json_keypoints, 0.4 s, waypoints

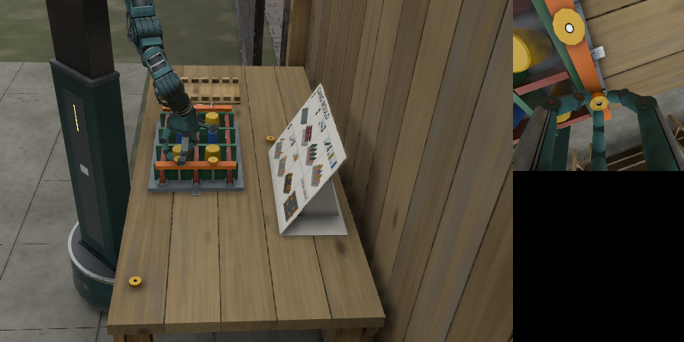R -115 -442 108, -21 1 -98, -98 2 21, 29, tips 0 -22 152, 20 12 152, -19 11 152. Base. Camera -1028 -1502 1054, 63 52 -58, 66 -75 5
{"arm": {"points": [-89.9, -442.4, 225.7, -91.3, -442.2, 103.3, -138.7, -441.0, 113.4], "thumb": [0.0, -22.0, 152.3], "index": [20.3, 11.7, 152.1], "middle": [-19.3, 11.1, 151.8]}, "base": [0.0, 0.0, 0.000]}

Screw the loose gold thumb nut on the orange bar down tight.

{"arm": {"points": [-99.7, -422.0, 226.6, -96.0, -418.6, 102.9, -134.4, -463.5, 115.3], "thumb": [0.0, -29.1, 152.3], "index": [25.3, 14.7, 152.1], "middle": [-24.3, 14.1, 151.8]}, "base": [0.2, 0.0, 0.000]}
